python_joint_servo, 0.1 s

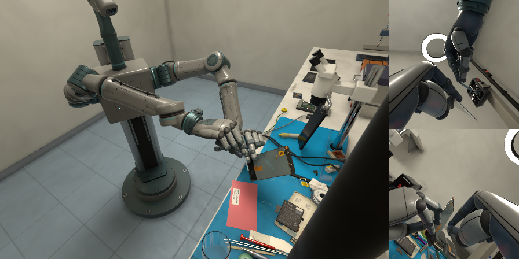R joints 125 -15 43 52 40 10 -77, 720 240 200, 61 35 -71, 53 49 69, 0, tips 13 44 121, 17 52 120, 6 33 70, -8 29 64, -17 31 56. L joints 120 43 24 83 -85 87 -26, 727 269 166, 96 -29 -1, 1 5 -100, 0, tips 1 -48 117, 21 -41 116, 7 -58 123, -8 -29 64, -17 -31 56. Torso joints 566. Camera 1022 18 582, -74 24 -63, 37 93 -7
right.servo_j([2.188, -0.269, 0.743, 0.901, 0.697, 0.175, -1.344])
right.gripper.move(0.000)
right.move_thumb(0.013, 0.044, 0.121)
right.move_index(0.017, 0.052, 0.120)
right.move_middle(0.006, 0.033, 0.070)
right.move_ring(-0.008, 0.029, 0.064)
right.move_little(-0.017, 0.031, 0.056)
left.servo_j([2.089, 0.751, 0.424, 1.447, -1.489, 1.527, -0.456])
left.gripper.move(0.000)
left.move_thumb(0.001, -0.048, 0.117)
left.move_index(0.021, -0.041, 0.116)
left.move_middle(0.007, -0.058, 0.123)
left.move_ring(-0.008, -0.029, 0.064)
left.move_little(-0.017, -0.031, 0.056)
torso.move(0.566)

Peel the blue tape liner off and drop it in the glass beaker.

right.servo_j([2.143, -0.228, 0.841, 0.904, 0.771, 0.216, -1.556])
right.move_thumb(0.018, 0.067, 0.108)
right.move_index(0.019, 0.039, 0.114)
right.move_middle(0.007, 0.033, 0.071)
right.move_ring(-0.008, 0.029, 0.063)
right.move_little(-0.016, 0.031, 0.057)
left.servo_j([2.089, 0.751, 0.423, 1.445, -1.491, 1.528, -0.457])
left.move_thumb(0.015, -0.071, 0.106)
left.move_index(0.018, -0.030, 0.110)
left.move_middle(0.004, -0.034, 0.111)
left.move_ring(-0.008, -0.029, 0.062)
left.move_little(-0.016, -0.030, 0.057)
